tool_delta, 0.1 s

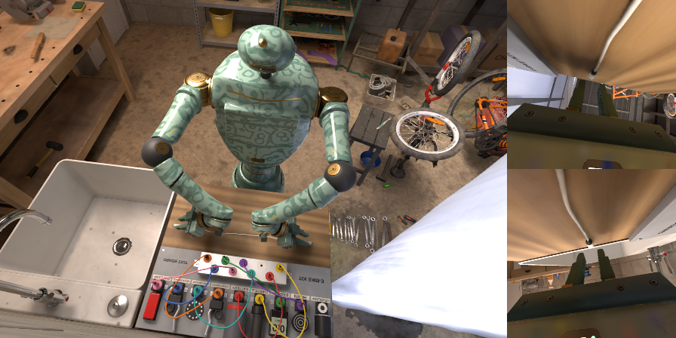R -251 960 380, -79 61 10, -13 0 -99, 23. L 220 959 323, 79 61 -10, 12 1 99, 23. Base. Camera 997, 2 83 55, 100 -3 0

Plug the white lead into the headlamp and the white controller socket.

R500500504 L501499503
